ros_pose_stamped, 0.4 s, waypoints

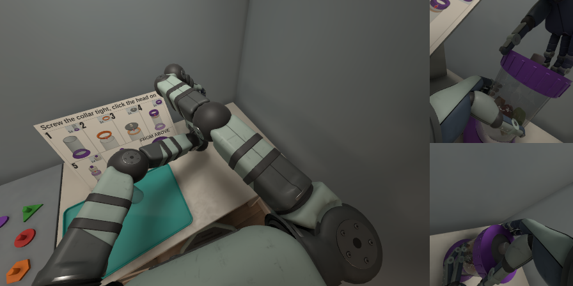R 684 -127 177, 0 0 -100, 63 -78 0, 81, tips 0 -13 100, 23 91 104, 6 94 104, -9 94 100. L 670 -130 88, 73 -64 -25, -66 -75 2, 81, tips 12 10 103, 18 -85 105, 4 -85 105, -10 -85 103. Base. Head -20 54. Camera 124 -25 612, 55 -20 -81, -34 -94 0
right_pose: {position: {x: 0.6838, y: -0.1273, z: 0.1771}, orientation: {x: 0.943, y: 0.334, z: 0.002, w: 0.001}}
right_gripper: {position: 0.0806}
right_thumb: {thumb_x: 0.0003, thumb_y: -0.0133, thumb_z: 0.1003}
right_index: {index_x: 0.0228, index_y: 0.0910, index_z: 0.1035}
right_middle: {middle_x: 0.0063, middle_y: 0.0937, middle_z: 0.1040}
right_ring: {ring_x: -0.0093, ring_y: 0.0939, ring_z: 0.1002}
left_pose: {position: {x: 0.6701, y: -0.1297, z: 0.0884}, orientation: {x: 0.741, y: -0.273, z: 0.572, w: 0.223}}
left_gripper: {position: 0.0806}
left_thumb: {thumb_x: 0.0116, thumb_y: 0.0097, thumb_z: 0.1032}
left_index: {index_x: 0.0179, index_y: -0.0853, index_z: 0.1052}
left_middle: {middle_x: 0.0038, middle_y: -0.0849, middle_z: 0.1054}
left_ring: {ring_x: -0.0103, ring_y: -0.0852, ring_z: 0.1027}
base: {forward: 0.0000, left: 0.0000, turn_left: 0.000}
head: {pan: -0.350, tilt: 0.943}

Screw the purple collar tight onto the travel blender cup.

right_pose: {position: {x: 0.6801, y: -0.1272, z: 0.1738}, orientation: {x: 0.947, y: 0.321, z: -0.002, w: 0.001}}
right_gripper: {position: 0.0781}
right_thumb: {thumb_x: 0.0128, thumb_y: 0.0422, thumb_z: 0.1013}
right_index: {index_x: 0.0169, index_y: 0.0580, index_z: 0.1074}
right_middle: {middle_x: 0.0034, middle_y: 0.0683, middle_z: 0.1047}
right_ring: {ring_x: -0.0103, ring_y: 0.0862, ring_z: 0.1024}
left_pose: {position: {x: 0.6732, y: -0.1289, z: 0.0884}, orientation: {x: 0.745, y: -0.264, z: 0.574, w: 0.214}}
left_gripper: {position: 0.0674}
left_thumb: {thumb_x: 0.0152, thumb_y: -0.0468, thumb_z: 0.0994}
left_index: {index_x: 0.0169, index_y: -0.0551, index_z: 0.1070}
left_middle: {middle_x: 0.0038, middle_y: -0.0653, middle_z: 0.1035}
left_ring: {ring_x: -0.0103, ring_y: -0.0792, ring_z: 0.1037}
base: {forward: -0.0001, left: 0.0000, turn_left: 0.000}
